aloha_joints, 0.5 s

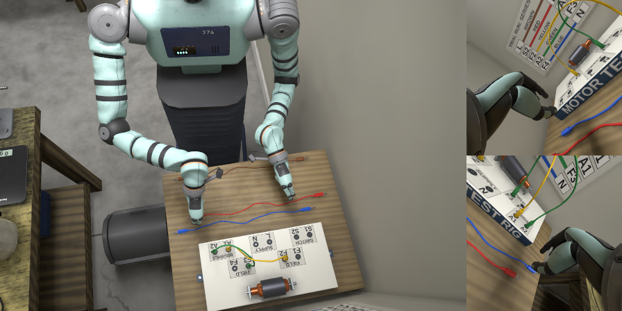R joints 49 16 -50 89 44 -108 93, 522 -32 974, 6 -12 -99, 100 -2 6, 12, tips 13 22 104, 13 57 105, 5 36 62. L joints 0 14 -16 117 -19 -67 60, 471 266 973, 52 29 -80, -79 -18 -58, 12, tips 13 -22 105, 13 -57 105, 5 -36 63. Torso joints 360. Base. Camera 715 54 2032, -35 4 -94, 6 100 2
[0.001, 0.253, -0.284, 2.046, -0.327, -1.166, 1.048, 0.15, 0.013, -0.022, 0.105, 0.013, -0.057, 0.105, 0.005, -0.036, 0.063, 0.863, 0.287, -0.869, 1.557, 0.771, -1.890, 1.623, 0.15, 0.013, 0.022, 0.104, 0.013, 0.057, 0.105, 0.005, 0.036, 0.062, 0.360, 0.000, 0.000, 0.000]

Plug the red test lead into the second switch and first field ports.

[-0.011, 0.299, -0.239, 2.057, -0.261, -1.275, 0.926, 0.16, 0.013, -0.022, 0.105, 0.012, -0.057, 0.105, 0.005, -0.036, 0.063, 0.893, 0.227, -0.927, 1.490, 0.765, -2.007, 1.587, 0.15, 0.013, 0.022, 0.104, 0.013, 0.057, 0.106, 0.006, 0.036, 0.063, 0.360, 0.000, 0.000, 0.000]
